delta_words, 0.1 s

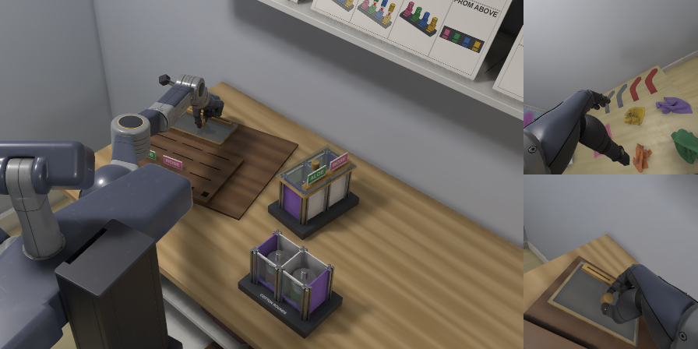R -165 1255 1664, -11 99 6, 47 0 88, 8, tips 15 30 124, 15 61 126, 6 44 67, -10 40 59, -21 39 54. L -763 1035 1069, 0 100 0, 85 0 -53, 96, tips 15 12 123, 21 -106 124, 4 -106 125, -13 -107 122, -28 -104 102. Base. Camera 1292, 1 66 75, 100 -1 0

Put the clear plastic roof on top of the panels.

R right 1 up 2 near 2 close 8t501514496i502487495m500500497r500501499l500501498 L right 0 B500500500
